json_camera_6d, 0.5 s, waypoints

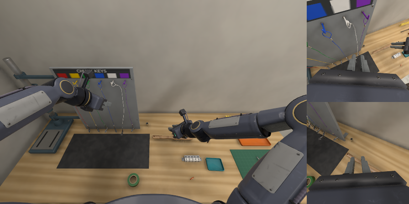R 107 147 733, -40 12 91, 82 -39 41, 20. L -212 6 590, 32 17 93, 87 35 -36, 13. Base. Head 0 44. Camera 790, 0 -72 -69
{"right": {"position": [0.107, 0.147, 0.733], "rotation": [-0.409, -0.911, -0.056, 0.821, -0.394, 0.414], "gripper": 0.020}, "left": {"position": [-0.212, 0.006, 0.590], "rotation": [0.386, -0.922, 0.039, 0.867, 0.348, -0.357], "gripper": 0.013}, "base": [0.000, 0.000, 0.000], "head": [0.001, 0.760]}

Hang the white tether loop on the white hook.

{"right": {"position": [0.106, 0.147, 0.732], "rotation": [-0.404, -0.913, -0.059, 0.824, -0.391, 0.409], "gripper": 0.020}, "left": {"position": [-0.213, 0.086, 0.568], "rotation": [0.342, -0.936, -0.087, 0.866, 0.350, -0.358], "gripper": 0.080}, "base": [0.000, -0.001, 0.000], "head": [0.002, 0.759]}
